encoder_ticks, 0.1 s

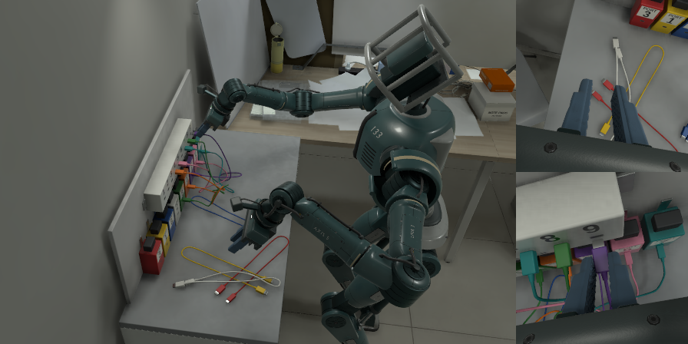R joints 68 12 -44 73 31 -92 36, 668 -111 203, 57 0 -82, 0 -100 0, 15. L joints 115 87 -98 116 81 -75 31, 463 408 259, 57 1 -82, 1 -100 0, 22. Torso joints 382. Base. Camera 318 1189 1175, 9 -75 -65, -99 -13 2
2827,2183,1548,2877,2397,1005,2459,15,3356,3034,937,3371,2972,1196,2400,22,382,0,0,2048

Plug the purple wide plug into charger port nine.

2828,2180,1547,2864,2392,1018,2456,0,3355,3035,936,3371,2972,1196,2400,22,382,0,0,2048
